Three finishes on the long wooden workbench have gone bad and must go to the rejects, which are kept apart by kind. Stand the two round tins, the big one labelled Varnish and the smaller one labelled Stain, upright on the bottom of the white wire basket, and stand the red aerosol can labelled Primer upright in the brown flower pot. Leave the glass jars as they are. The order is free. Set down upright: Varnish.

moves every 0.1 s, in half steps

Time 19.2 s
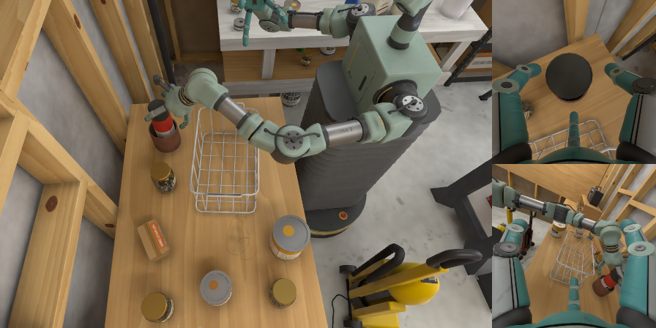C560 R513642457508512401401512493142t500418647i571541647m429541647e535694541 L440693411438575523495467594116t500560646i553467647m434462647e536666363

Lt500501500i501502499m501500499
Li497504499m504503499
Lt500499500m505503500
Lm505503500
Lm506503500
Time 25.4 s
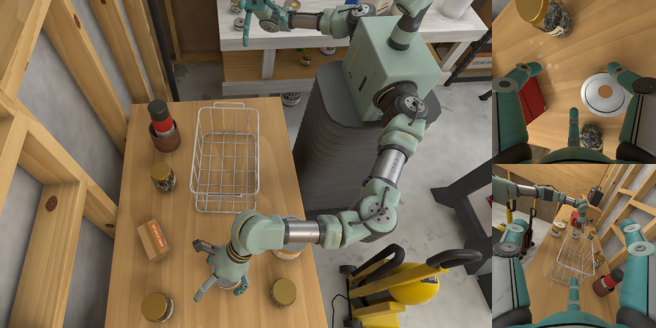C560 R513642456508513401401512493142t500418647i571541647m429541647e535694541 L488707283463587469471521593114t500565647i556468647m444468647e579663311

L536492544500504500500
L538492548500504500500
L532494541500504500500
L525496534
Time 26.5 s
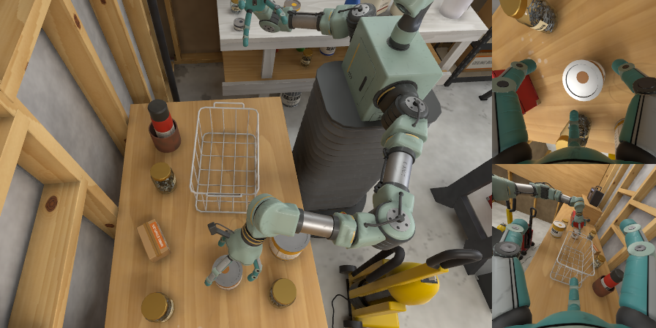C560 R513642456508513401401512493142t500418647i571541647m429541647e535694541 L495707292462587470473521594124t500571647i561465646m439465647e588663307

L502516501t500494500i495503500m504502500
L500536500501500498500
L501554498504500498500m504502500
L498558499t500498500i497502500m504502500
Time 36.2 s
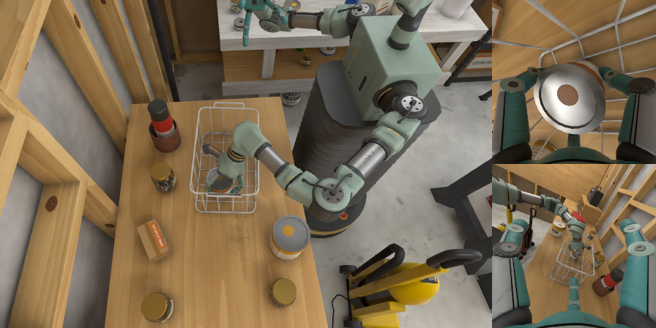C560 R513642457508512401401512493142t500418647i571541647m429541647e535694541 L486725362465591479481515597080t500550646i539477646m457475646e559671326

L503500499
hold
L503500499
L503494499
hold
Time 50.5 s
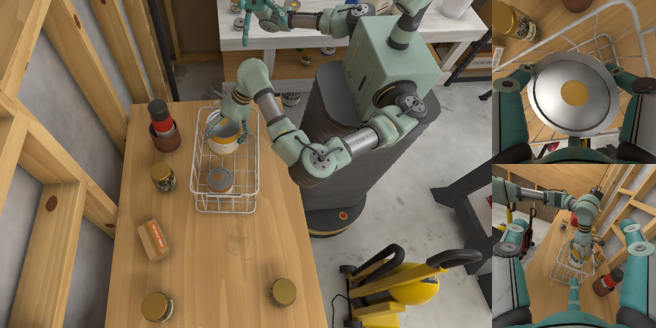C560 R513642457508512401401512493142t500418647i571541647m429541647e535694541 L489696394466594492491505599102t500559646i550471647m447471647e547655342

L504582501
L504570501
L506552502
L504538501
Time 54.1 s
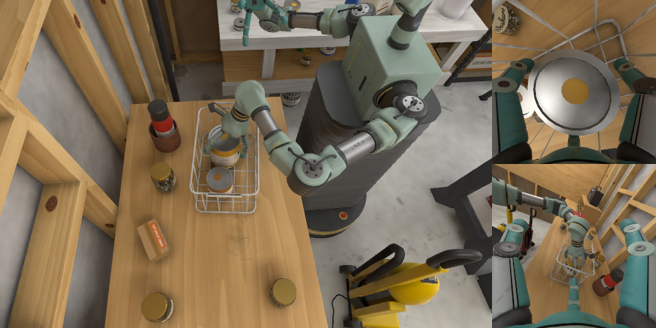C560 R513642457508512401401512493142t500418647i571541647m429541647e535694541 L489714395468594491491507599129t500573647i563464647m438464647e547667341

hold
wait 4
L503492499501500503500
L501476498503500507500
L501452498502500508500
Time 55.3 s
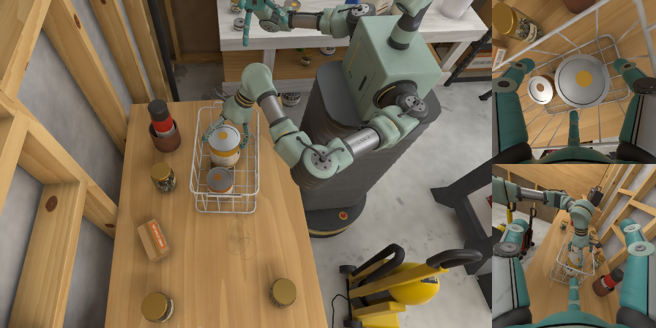C560 R513642457508512401401512493142t500418647i571541647m429541647e535694541 L489695394460591489490508599128t500572647i563464647m438464647e548656341

L504384501493500510500
L504386501494500513500e508430517
L504390501494500513500e508438517
L504400501494498513500
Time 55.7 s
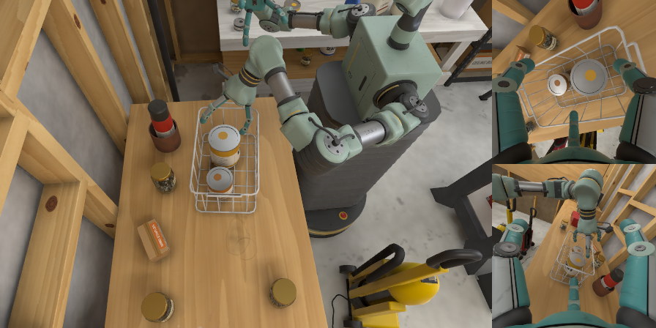C560 R513642457508512401401512493142t500418647i571541647m429541647e535694541 L489674394454587486490511599128t500572647i563464647m438464647e550642343

L503412499495498511500
L503430499494500508500
L503448499495500507500
L503464499497500505500
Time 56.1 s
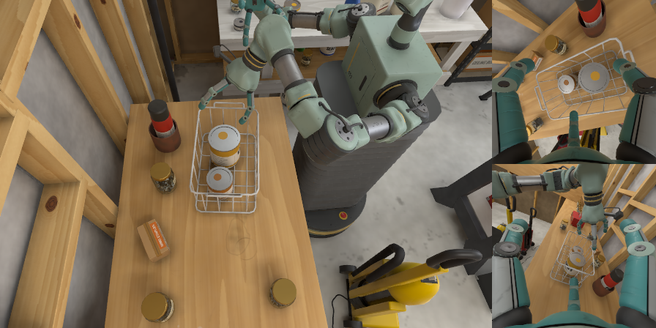C560 R513642457508512401401512493142t500418647i571541647m429541647e535694541 L489662395449584483489513598128t500572647i563464647m438464647e552633345

L503480499
hold
hold
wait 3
L505498496
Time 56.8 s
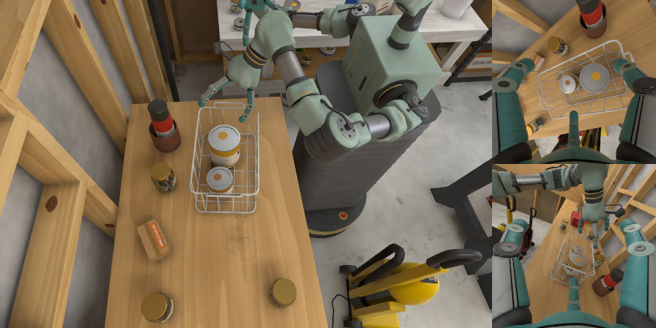C560 R513642457508512401401512493142t500418647i571541647m429541647e535694541 L489660394449584482488514598128t500572647i563464647m438464647e552631346

hold
hold
hold
hold
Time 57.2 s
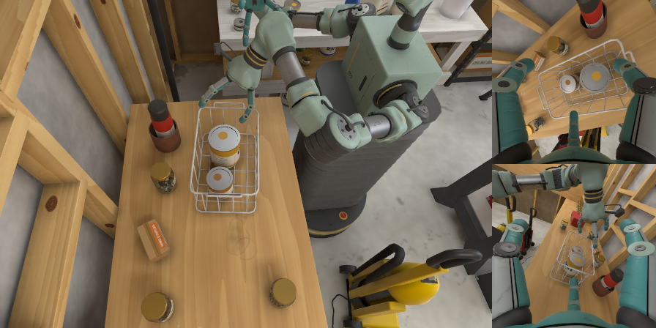C560 R513642457508512401401512493142t500418647i571541647m429541647e535694541 L489661394449584482488514598128t500572647i563464647m438464647e553631345

hold
hold
hold
hold
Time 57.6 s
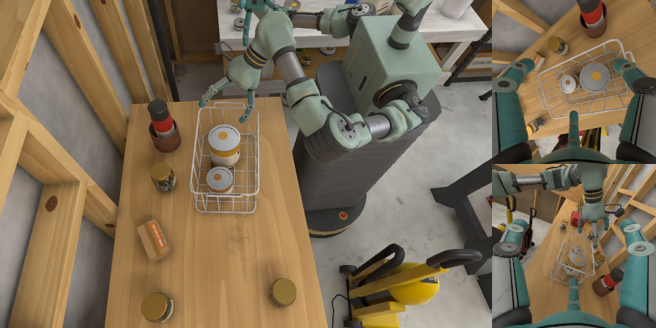C560 R513642457508512401401512493142t500418647i571541647m429541647e535694541 L489661394449584482488514598128t500572647i563464647m438464647e553631345

done
